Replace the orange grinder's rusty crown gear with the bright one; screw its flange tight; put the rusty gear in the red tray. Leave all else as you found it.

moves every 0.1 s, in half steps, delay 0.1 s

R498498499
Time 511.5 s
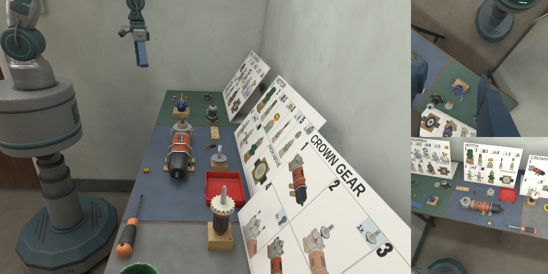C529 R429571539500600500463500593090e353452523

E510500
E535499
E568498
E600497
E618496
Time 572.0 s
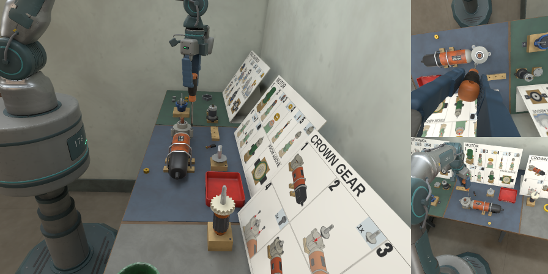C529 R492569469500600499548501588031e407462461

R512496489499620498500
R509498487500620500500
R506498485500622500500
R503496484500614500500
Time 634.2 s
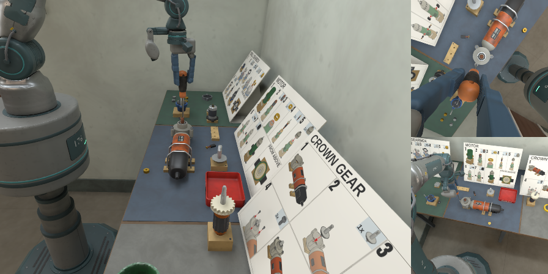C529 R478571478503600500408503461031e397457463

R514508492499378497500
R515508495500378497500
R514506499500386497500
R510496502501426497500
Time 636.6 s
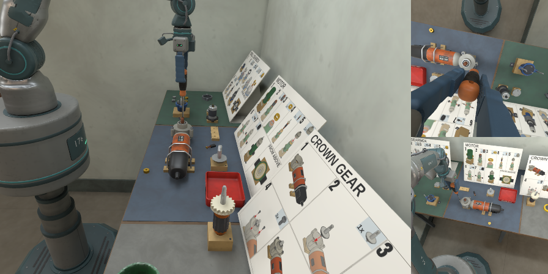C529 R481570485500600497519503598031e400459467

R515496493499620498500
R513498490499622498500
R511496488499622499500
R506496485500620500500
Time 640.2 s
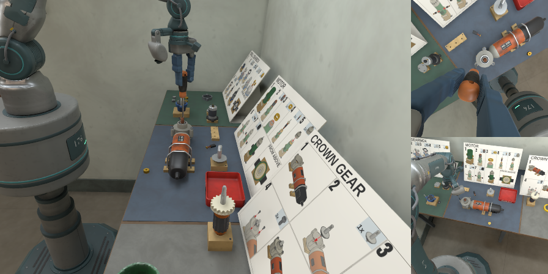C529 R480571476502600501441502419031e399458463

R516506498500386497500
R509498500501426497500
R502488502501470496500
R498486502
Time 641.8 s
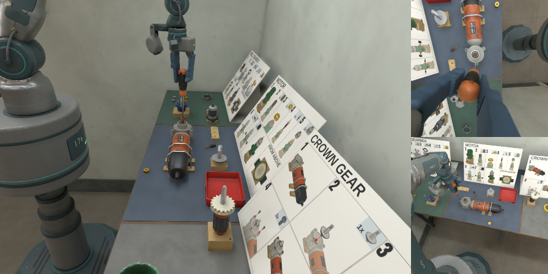C529 R478570482502600498415503553031e396457465

R506498513502622499500
R510496513501620499500
R512496510501620498500
R513498505501620498500
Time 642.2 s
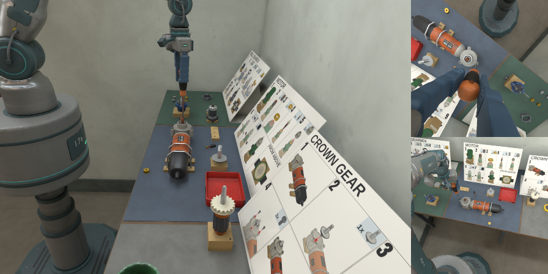C529 R479570484501600498475503597031e398458466

R514498500500622498500
R516498497500622498500
R515496495499620498500
R511498491500620500500
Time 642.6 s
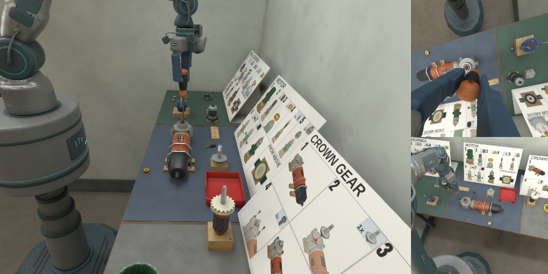C529 R483570484500600497558502581031e401459467

R511496488500622500500
R509496484500622500500
R504496484498612499500
R500498488498572498500
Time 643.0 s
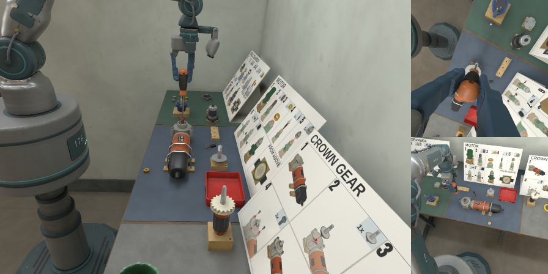C529 R485570482497600499600503499031e404461465

hold
R498498500500504500500
hold
hold
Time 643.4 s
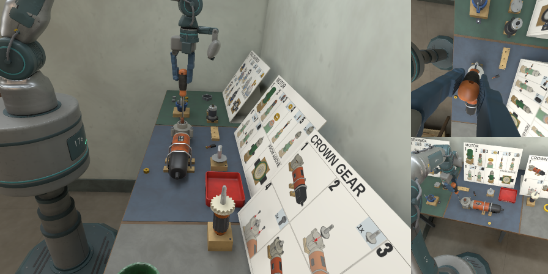C529 R486570481498600499599502486031e404461465

R498500498500502500500
R497504496
R497508496
R496510501500492500500
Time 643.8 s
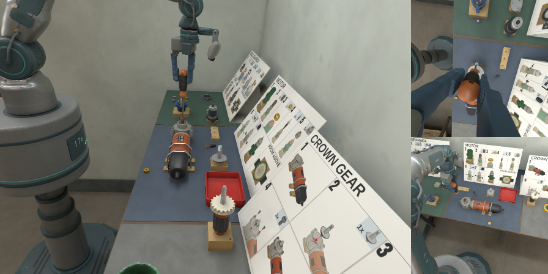C529 R486571481498600499599502486031e405461465

R493506507500452502500
R491508511500406502500
R488508512502382502500
R486508512502378502500
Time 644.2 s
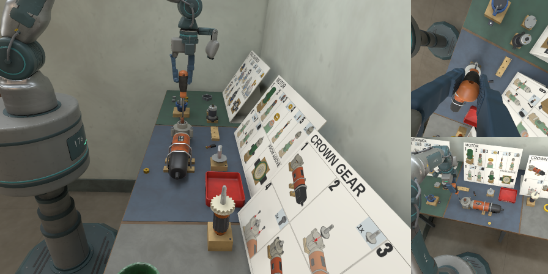C529 R485571483499600498596502529031e405461466

R482508508501378503500
R481508506500378503500
R479508501501378504500
R480508498500378504500
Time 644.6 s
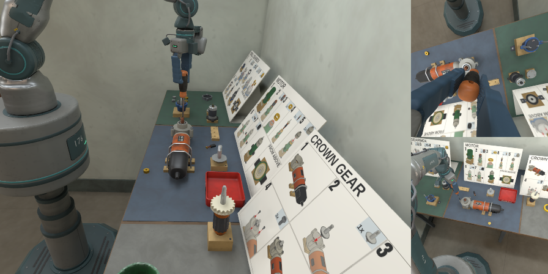C529 R482571485500600497530503595031e402460467

R479508492501378504500
R481508490500378504500
R484508486500378504500
R486508485499378504500
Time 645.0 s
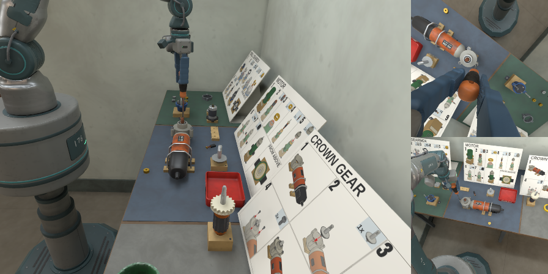C529 R479571483502600497457503590031e399458466

R490508482498378503500
R491508480496378501500
R497508481496378501500
R501508480496378501500
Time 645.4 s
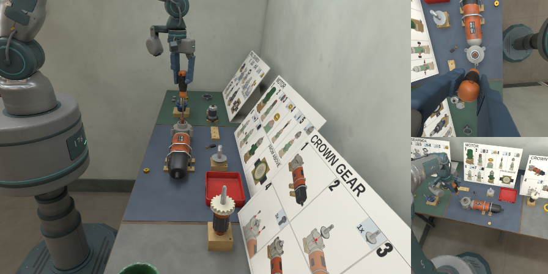C529 R477571480503600499401503514031e397457464

R505508481498378500500
R509508485498378498500
R510508488497378497500
R514508492497378496500
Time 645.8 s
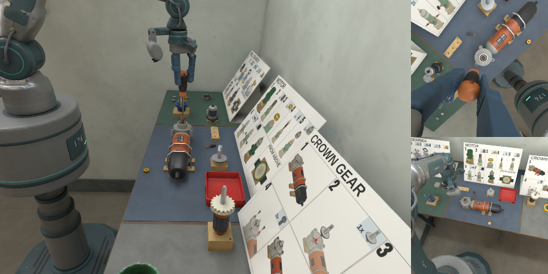C529 R479571477503600501425503434031e398457463

R515508495500378497500
R516506498500386497500
R510498502500426496500
R502488502499470496500
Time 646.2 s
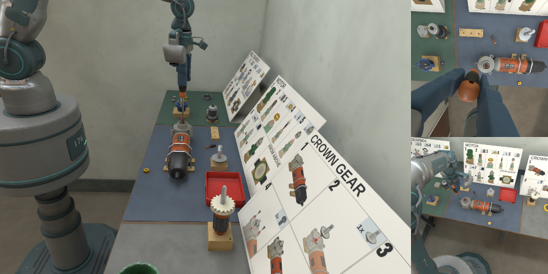C529 R482571476501600502489502401031e400458462

R500486502
R498488500502506498500
R490496499502548500500
R484498500500592500500
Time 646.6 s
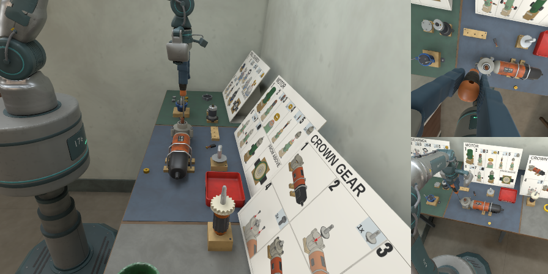C529 R482570476503600502479503402031e399458462

R482496502500616500500
R481496506501620502500
R484496509501620502500
R485498511501620501500
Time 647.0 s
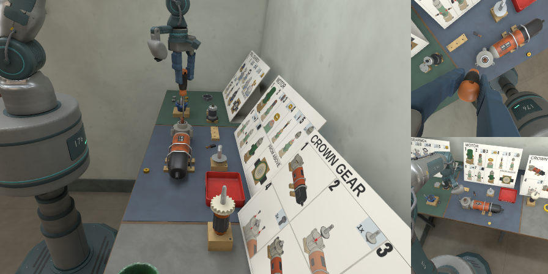C529 R479569477503600501419503442031e396456462

R488498514502620501500
R491498516502620501500
R497498518502620500500
R500498516502620500500
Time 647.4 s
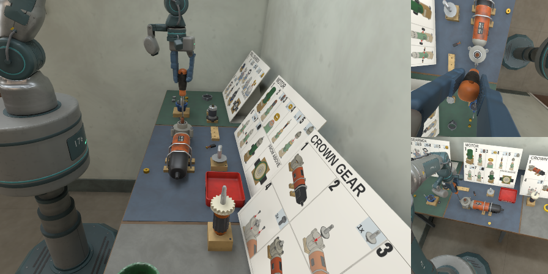C529 R477570481503600499406503534031e396456464

R503498514502620499500
R506498513501622497500
R511496511500622497500
R512496510501620498500
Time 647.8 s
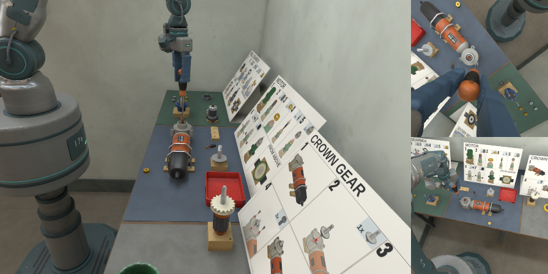C529 R478570483502600498456503590031e397457465

R513498505501620498500
R514498502500622498500
R516496497500622498500
R515496493500620500500
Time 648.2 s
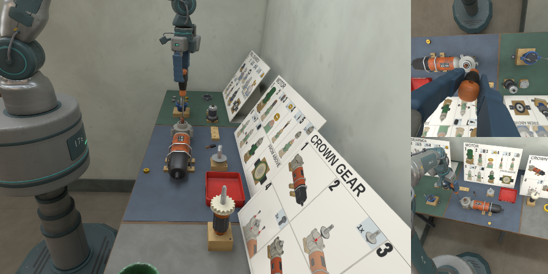C529 R482569485500600497549503587031e401459467

R513498490500620500500
R511498488499620499500
R508496486500622497500
R504496485501614498500
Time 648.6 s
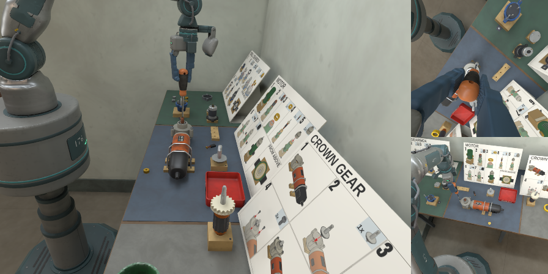C529 R485570482498600498598502519031e404461466

R502498488500572500500
R498498494498528500500
hold
R496496501500500500500
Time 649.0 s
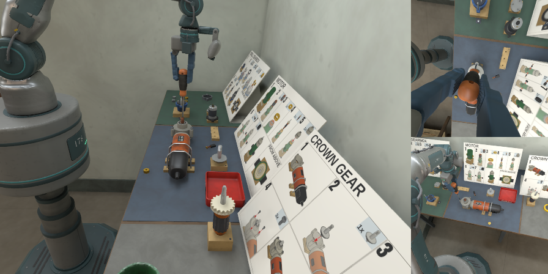C529 R485570481498600499599502486031e404461465

hold
hold
R500502500
R500506500500502500500
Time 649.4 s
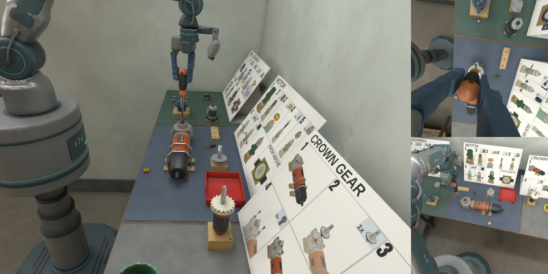C529 R486570481498600499599502486031e404461465

R500510500
R498510500500492500500
R493506505502452500500
R491508511502408500500
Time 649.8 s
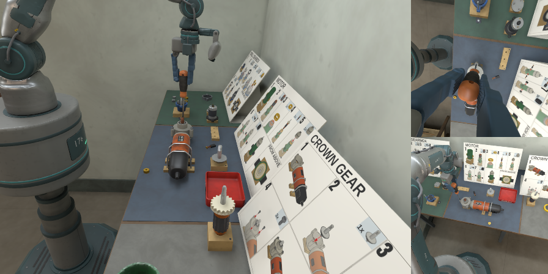C529 R486571482498600499600502498031e405461466

R488508514502382502500
R486508512502378502500
R484508508504378502500
R479508505503378502500
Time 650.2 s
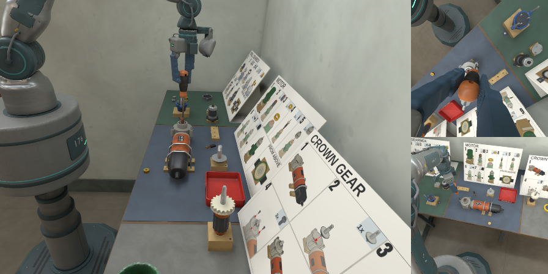C529 R483571484499600497568503573031e403461467

R480508502503378503500
R478508499502378503500
R479508494501378504500
R481508492500378504500
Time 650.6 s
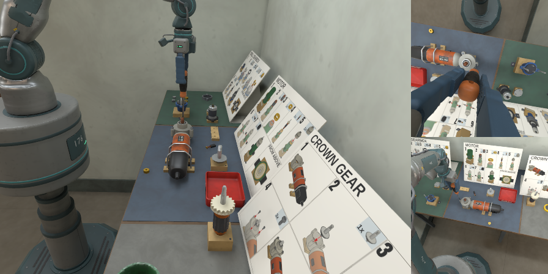C529 R480571484501600497488503599031e400459467

R483508488500378504500
R486508485499378504500
R488508481499378502500
R493508479499376501500
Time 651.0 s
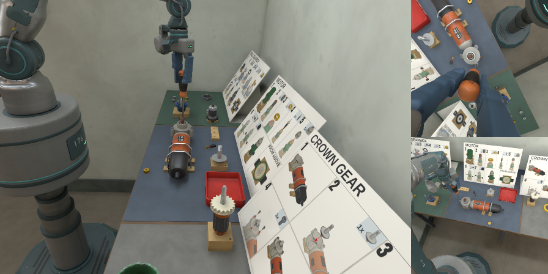C529 R478571482502600497423503564031e398458466

R498508479498376501500
R502508482496378501500
R506508483498378498500
R507508484498378498500
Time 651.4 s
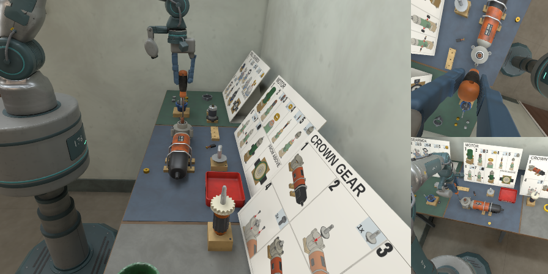C529 R478571479502600499402502482031e397457464

R512508487499378498500
R514508492499378497500
R517508496500378497500
R516506498499386496500
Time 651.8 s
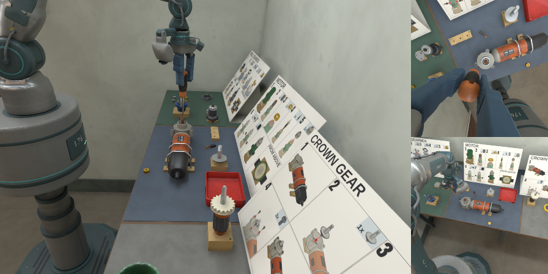C529 R481571476502600502450502413031e399458462

R509498500500426496500
R502488502501470496500
R500486502
R498488500502508496500
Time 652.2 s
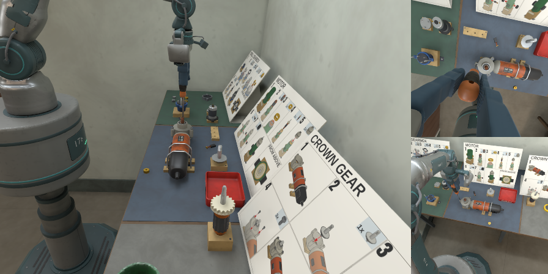C529 R482570476501600502492502400031e400458462

R490496499502548498500
R484496500500592500500
R480496502500616502500
R481496506501620502500
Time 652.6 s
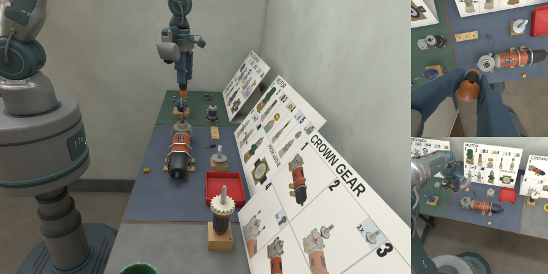C529 R480569477504600501441503419031e397457462

R484498509501620502500
R487498512501620501500
R490498513502620501500
R492498514502620501500
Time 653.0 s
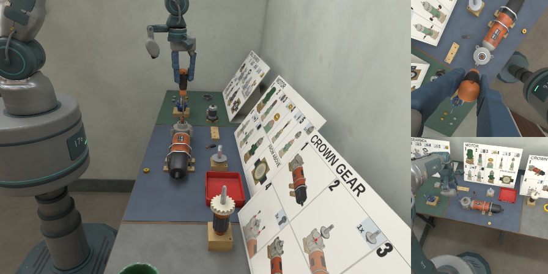C529 R478569479503600499400503492031e396456464

R495498516502620500500
R498498516502620500500
R504498516502622499500
R507498515502622499500
